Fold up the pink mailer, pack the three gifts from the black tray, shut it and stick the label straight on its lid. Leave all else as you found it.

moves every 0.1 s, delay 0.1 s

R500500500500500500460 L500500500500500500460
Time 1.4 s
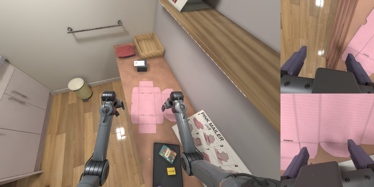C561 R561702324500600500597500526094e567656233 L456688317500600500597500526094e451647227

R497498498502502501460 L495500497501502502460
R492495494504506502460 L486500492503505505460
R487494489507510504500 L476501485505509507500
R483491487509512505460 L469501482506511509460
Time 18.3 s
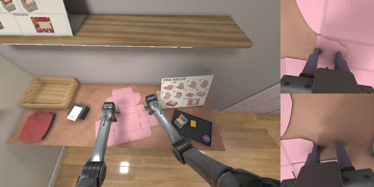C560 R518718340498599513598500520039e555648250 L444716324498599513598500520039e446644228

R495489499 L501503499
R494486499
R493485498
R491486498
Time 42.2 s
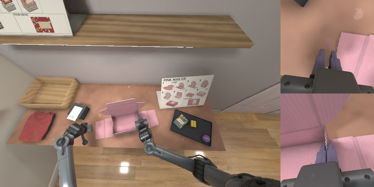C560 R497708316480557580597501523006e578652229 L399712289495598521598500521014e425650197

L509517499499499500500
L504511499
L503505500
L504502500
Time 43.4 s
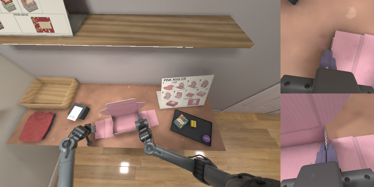C560 R497708316480557580597501523006e578652229 L404713290493595531598500522000e421649188

L515483503514499488500e510502484
L518485503513499486500
L518489505512499484500
L518494506510499482500
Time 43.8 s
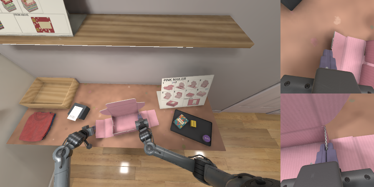C560 R497708316481557580597501523006e578652229 L408706291506587549596482522000e423649181

L520499508509499482500
L520503509508499482500
L514514507507498484500
L507523505507498487500
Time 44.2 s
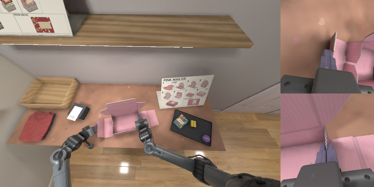C560 R497708316481557580597501523006e578652229 L416704294526575561587455519000e427650182

L505525505507497492500
L505522504506497497500
L504506503505498494500
L505491502504499487500
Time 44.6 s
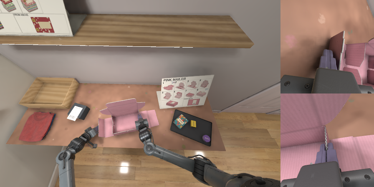C560 R497708316481557580598501522006e578652229 L417713296532565569580442518000e430651184

L506483503504500484500
L509482503504500484500
L507487502503500489500
hold
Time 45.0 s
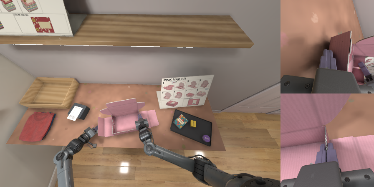C560 R497708316481557580598501522006e578652229 L420708297544553572565426514000e428651187

hold
hold
L500500500500500500540
L500500500500500500540
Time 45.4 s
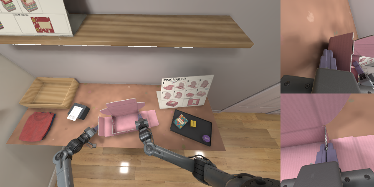C560 R497708316481557580598501522006e578652229 L421707297546551573563423514000e428651188

L500500500500500500540
L500500500500500500540
L500500500500500500540
L500500500500500500540
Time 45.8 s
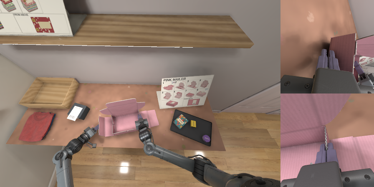C560 R497708316481557580598501522006e578652229 L421707297546551573563423514013e428651188

L500500500500500500534
hold
hold
hold
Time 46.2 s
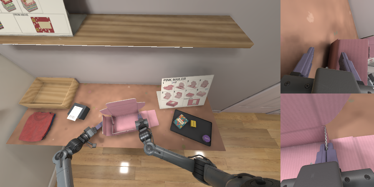C560 R497708316481557580598501522006e578652229 L421707298546551573563423513061e427651188

L506499500
L517497503
L525494505
L528491505500499502500
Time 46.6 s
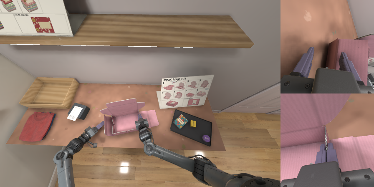C560 R497708316481557580598501522006e578652229 L424705298546550573563423513062e429651188

L528490505498500506500
L527490505496501512500e524503494
L524492505495501516500
L523497504494501517500
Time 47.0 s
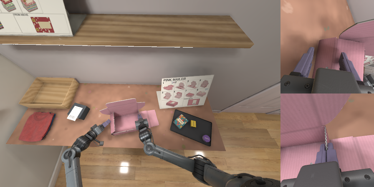C560 R497708316481557580598501522006e578652229 L435701301541557571570430515061e439653185

L521502503494502517500
L518508503494502517500
L513514501494501518500
L508518500493501518500
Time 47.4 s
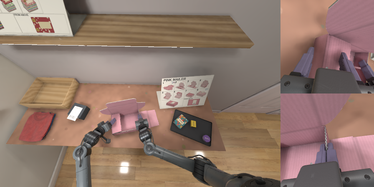C560 R497708316481557580598501522006e578652229 L443701303526571565586452518061e445653182

L504517498494501514500
L499514495
R501511499
hold
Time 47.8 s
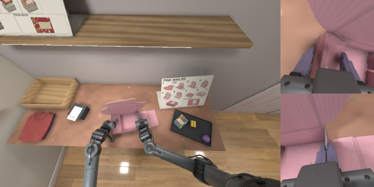C560 R497708316481557580597501523006e578652229 L445705304513579561593469520062e444653181

hold
L495514496497500508460
L491523495495500515460
R501511499500499498500 L490522495494501517460
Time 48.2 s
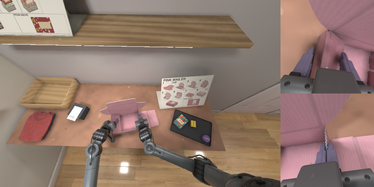C560 R497708316481557580597501523006e578652229 L445707303509580560594474521062e443653181

L491517495494500517500
L492510497495500515500
L493505498496500512460
L493502498498500510470
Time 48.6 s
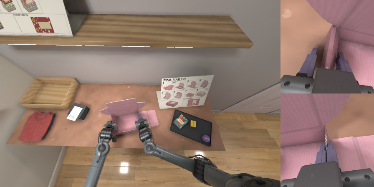C560 R497708316481557580597501523006e578652229 L443713303491584554598497521039e434652184

L494499498498500508500
L497499499499500505500
hold
L497502499499499502494
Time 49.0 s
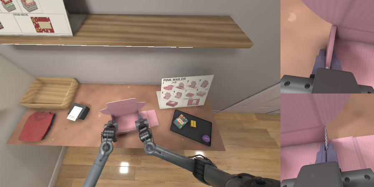C560 R497708316481557580597501523006e578652229 L442713302483584552598507520014e430651187

L497501499
hold
L497501499
L497503499
L496506499
L496508498
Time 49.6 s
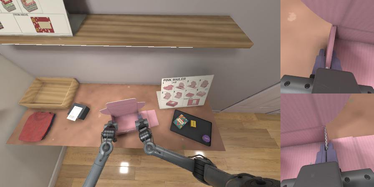C560 R497708316481557580597501523006e578652229 L441713302484584552598506520014e430651187

L496509498
L496512497
L496514497
L496515496
L496517496
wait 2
L496517497500499504508
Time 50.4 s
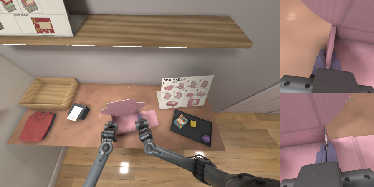C560 R497708316481557580597501523006e578652229 L442714302484584552598506520014e430651187

L496516497501499504500
L495516498503499504500
L495516498505498504500
L495514498505499504508
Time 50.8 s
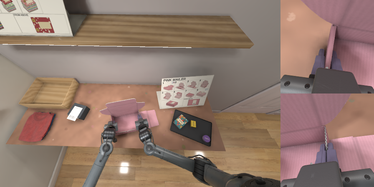C560 R497708316481557580597501523006e578652229 L441714303483582554598506520016e430651187

L496514498505499504500
hold
L496514497504499503500
hold
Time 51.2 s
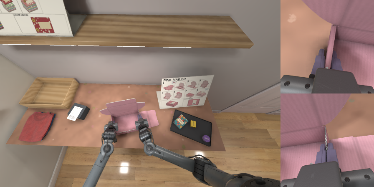C560 R497708316481557580597501523006e578652229 L441714303482581556598507520016e429651187

hold
L496514497
hold
L496515497505499503500
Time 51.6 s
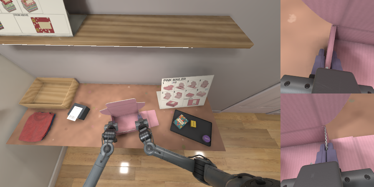C560 R497708316481557580597501523006e578652229 L441714303482581556598507520016e429651187

L496516497
L495517497506499503500
L495518497
L495518497506499503500
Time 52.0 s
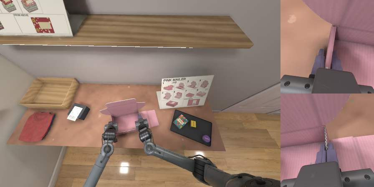C560 R497708316481557580597501523006e578652229 L441714303482580558598507521016e429651186

hold
hold
L495518497506499503500
L495518497507499504500
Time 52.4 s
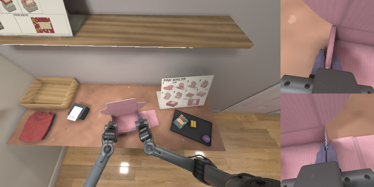C560 R497708316481557580597501523006e578652229 L441714303482579558598507521016e429651186

hold
L495519497508499504500
hold
hold
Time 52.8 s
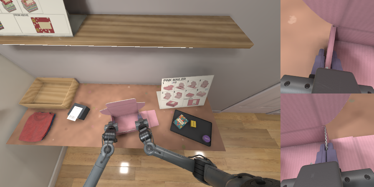C560 R497708316481557580597501523006e578652229 L441714303482579559598507521016e429651186

L496517496503499502492
L497515495499499501500
L497513495495499500500
L498510495493499499500
L499506496494500499500
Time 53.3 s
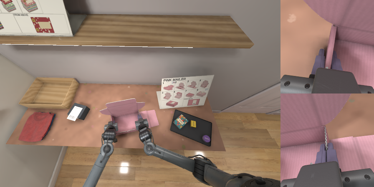C560 R497708316481557580597501523006e578652229 L441714303483581557598505521015e429651186

L499501497497500499500
L498498498
L498496498497500503500
L496497498497500506500
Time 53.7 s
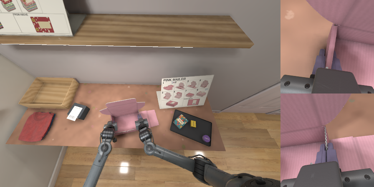C560 R497708316480557580597501523006e578652229 L442714303487583554598502521013e431652186

L495499498497500507500
L495501498497499506500
hold
hold
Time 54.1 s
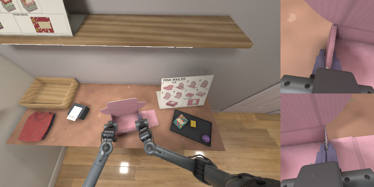C560 R497708316480557580597501523006e578652229 L442712303484583553598506520014e429651187

L496505498498499503500
L496507498498499502500
L496509497
L496509497
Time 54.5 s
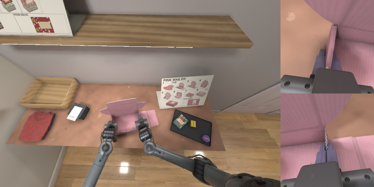C560 R497708316481557580597501523006e578652229 L442714303485583553598505520014e430651187

L496509497
L496509496
L496511496
L496512496
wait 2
L496512496499499505508
L496512496500499505500
L496512497502499505500
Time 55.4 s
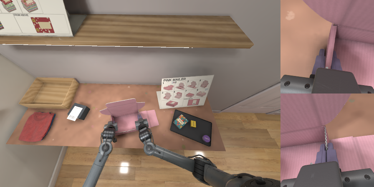C560 R497708316481557580597501523006e578652229 L441715302485583553598505520014e430651186

L495511498504499505500
L495512498505498505500
L495512499506498504508
L496512499506499504500
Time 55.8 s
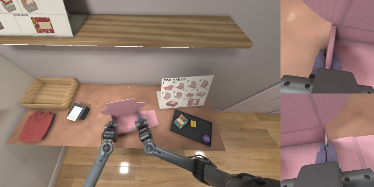C560 R497708316481557580597501523006e578652229 L441715303483582554598507520016e429651187

hold
hold
L496514498506498503500
L496515498
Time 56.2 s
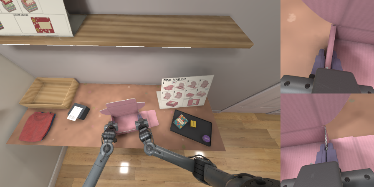C560 R497708316481557580597501523006e578652229 L441714303483581556598507520016e429651187

L495516498506498504500
L495517497507499504500
hold
hold
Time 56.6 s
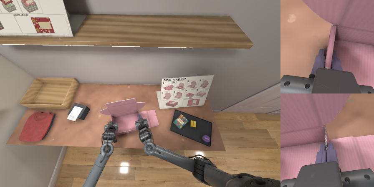C560 R497708316481557580597501523006e578652229 L441714303483580557598507520016e429651186

L495518497507498504500
L495518497508498504500
L495519497508498504500
L495519497509498504500
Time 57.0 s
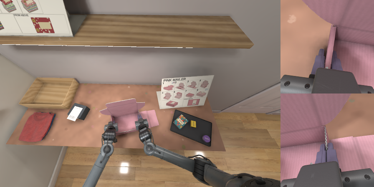C560 R497708316481557580597501523006e578652229 L441714303482580558598507520016e428651186

hold
hold
L496513498506498503509
L497508498504498501500
L498504499503499499500
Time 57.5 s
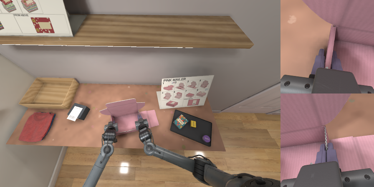C560 R497708316481557580597501523006e578652229 L441714303482579559598507520016e428651186

L499502499502499498500
L500500499500500496500
L500499499499500496500
L500498499500500497500e499499499
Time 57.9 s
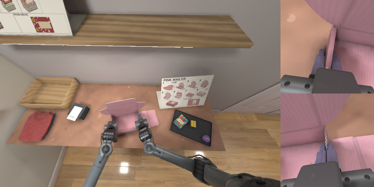C560 R497708316481557580597501523006e578652229 L441714303486580558598502521016e429651185

L499498500500500498509
hold
hold
hold
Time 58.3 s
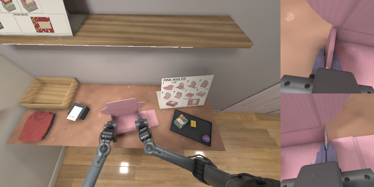C560 R497708316481557580597501523006e578652229 L442713303488581557598499521015e429651185

hold
R499500499500500500500 L499500499500500500509
hold
hold
hold
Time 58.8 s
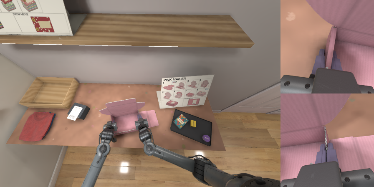C560 R497708315481557580597501523006e578652229 L441713303488581557598499521015e429651185

hold
L501501500
R500502500 L501502500
R500503500 L500503501500500501500
R500504500 L500504501
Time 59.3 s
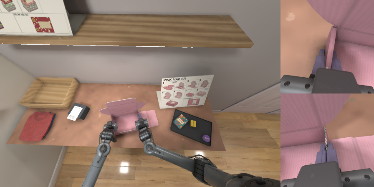C560 R497708316481557580597501523006e578652229 L441713303488581557598499521015e429651185

R501505500 L500505501501499501500
R501506500 L501507501502499501500
R501507500 L501508500502500501500
R501508500 L501510500503500501500
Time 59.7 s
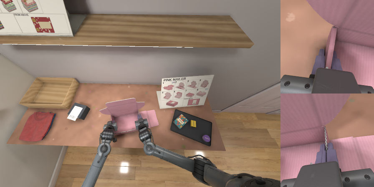C560 R497708316481557580597502522006e578652229 L441714303488580558598500521015e429651185

R501509500 L501511499
L501512499503500501500
hold
hold
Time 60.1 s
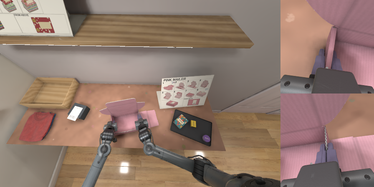C560 R496708316481557580598502522006e577652229 L441714304488579559598499521015e429651185

L501513499503499502500
L501514499
L501515498503499502500
L501516498504499502500
L501517498
L501518498504499503500
R502510501
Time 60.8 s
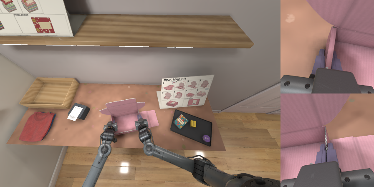C560 R496708316481557580598502522006e577652229 L441714304487579560598500521015e429651185

hold
L501518498504499502500
hold
L501517498504499502507
L501514498502499502500
L501511498501499502500
L501509498500499501500
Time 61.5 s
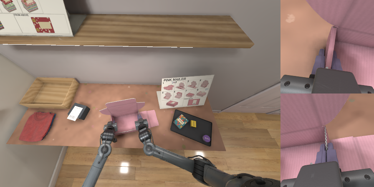C560 R496708316481557580598502522006e577652229 L441714304487579560598500521015e429651185

L501507498499499501500
L501505499499499501500
L501504499499499501500
L501503499499499501500
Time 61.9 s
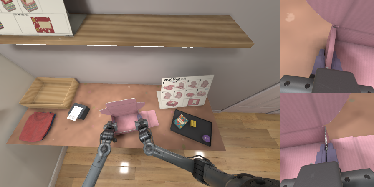C560 R496708316481557580598502522006e577652229 L441714303487580558598500521015e429651185

L501502500499499501500
L501500500
hold
L500499500
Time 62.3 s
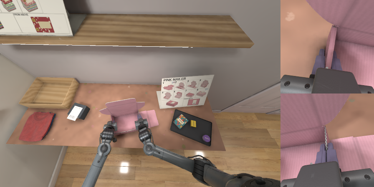C560 R496708316481557580598502522006e577652229 L441714303487581557598500521014e429651185

hold
hold
hold
L500502501
L499504501502499502500
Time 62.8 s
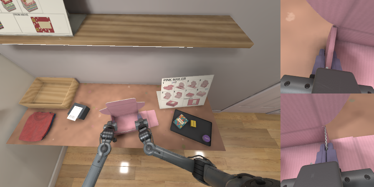C560 R496708316481557580598502522006e577652229 L441714303487581557598501521014e429651185

L499505501
L499506501503499503500
L499508501505499503500
L499509501506499503500
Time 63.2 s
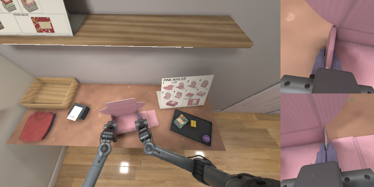C560 R496708316481557580598502522006e577652229 L441714303487581557598501521015e429651186

L499512500506498503500
L499513500506498503500
L499514499
hold
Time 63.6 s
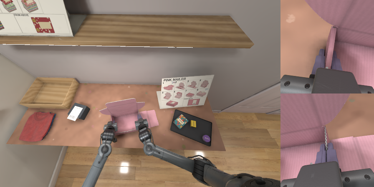C560 R496708316481557580598502522006e577652229 L441714304486579560598501521015e429651185

hold
R502508501 L500512499503499502500
R502507501 L500509499501499502500
R502505501 L500507499500499501500
R501503501 L500504499499499501500
R501502502 L500503499498499501500
R501501502 L500501500498499501500
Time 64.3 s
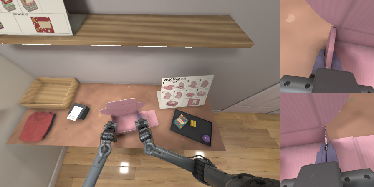C560 R497707316481557580597502522006e578652229 L441714303487580559598501521015e429651185

R501500501
hold
L499502500
R500500500 L499503500501499501500
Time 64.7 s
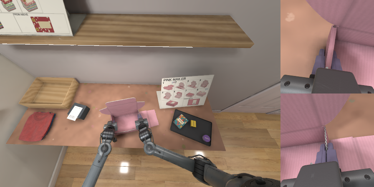C560 R497707316481557580597501523006e578652229 L441714303487581557598501521014e429651186

L499505500502499502500
L499507500503499502500
R500500500 L499508500504499502500
L499510500505499503500
